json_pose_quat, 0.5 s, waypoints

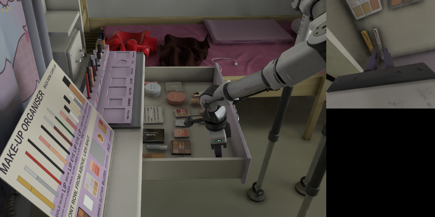R 534 148 48, -17 4 -98, -19 -98 -1, 18. Base. Camera 884 899 804, -17 -80 -58, -98 20 2
{"arm": {"position": [0.534, 0.148, 0.048], "rotation": [0.011, -0.991, 0.097, 0.087], "gripper": 0.018}, "base": [0.000, 0.000, 0.000]}

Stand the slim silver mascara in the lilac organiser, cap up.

{"arm": {"position": [0.526, 0.145, 0.019], "rotation": [0.012, -0.990, 0.105, 0.096]}}
